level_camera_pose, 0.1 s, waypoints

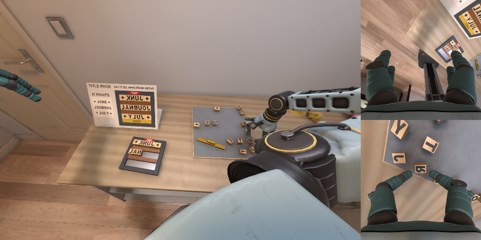R 368 540 353, 0 100 0, -40 0 92, 32, tips 19 -24 131, 19 24 131, -19 94 114, -19 -94 114. L -439 220 236, 0 100 0, 81 0 59, 112, tips 19 66 131, 19 -66 131, -19 -66 131, -19 66 131. Base. Head -36 50. Camera 602, 0 77 64, 100 0 0
R592635338500600500460500592032t500500500i500500500m500500500r500500500 L390555309500600500581500559112t500500500i500500500m500500500r500500500 B500500500 E500500

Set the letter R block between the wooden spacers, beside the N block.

R592642338500600500460500592032i500501499 E501500
